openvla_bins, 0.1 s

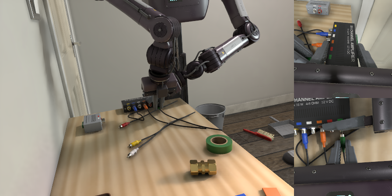R 40 26 824, 0 73 68, 97 -17 18, 9. L 3 -2 887, -86 51 -6, -23 -27 93, 60. Camera 317, -11 -94 -32

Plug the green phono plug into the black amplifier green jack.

128 128 129 128 128 128 1 128 128 128 128 128 128 114
